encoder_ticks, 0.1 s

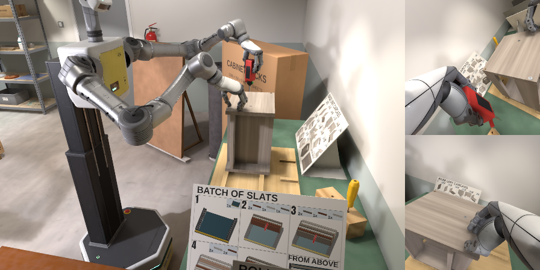R joints 59 43 -46 115 45 -81 80, 683 -70 1076, 4 36 -93, 100 -3 3, 24, tips 15 31 134, 24 70 136, 7 71 135, -11 71 131. L joints 60 58 -33 98 71 -76 15, 736 286 1130, 6 0 -100, -87 49 -5, 35, tips 12 -10 136, 25 -61 136, 6 -63 138, -12 -53 131. Torso joints 862. Base. Camera 807 -1200 1509, -20 87 -45, 98 21 -3
2716,2536,1526,3354,2558,1127,2956,24,15,31,134,24,70,136,7,71,135,-11,71,131,2729,2710,1668,3168,2852,1181,2220,35,12,-10,136,25,-61,136,6,-63,138,-12,-53,131,862,0,0,2048

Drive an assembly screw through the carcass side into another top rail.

2703,2532,1525,3342,2566,1141,2953,24,16,30,134,24,70,136,7,70,135,-14,84,135,2696,2710,1669,3102,2865,1228,2122,21,14,-58,126,19,-30,119,5,-40,125,-12,-53,132,862,0,0,2048
